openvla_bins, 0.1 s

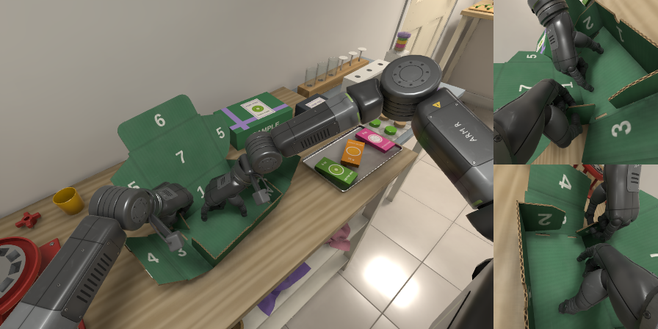R -60 134 681, 3 71 70, -99 11 -6, 62, tips 14 -6 124, 15 98 125, 6 44 73, -10 41 64, -22 39 58. L -168 131 637, -16 59 79, -57 60 -57, 0, tips 16 -36 106, 19 -50 107, 7 -46 61, -10 -43 56, -22 -42 50. Base. Camera 585, -4 -71 -70

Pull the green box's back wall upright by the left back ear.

128 124 124 128 128 128 152 128 128 128 128 128 128 128 128 128 128 128 128 128 128 128 129 128 128 128 128 128 0 128 128 128 128 128 128 128 128 128 128 128 128 128 128 128 128 128 128
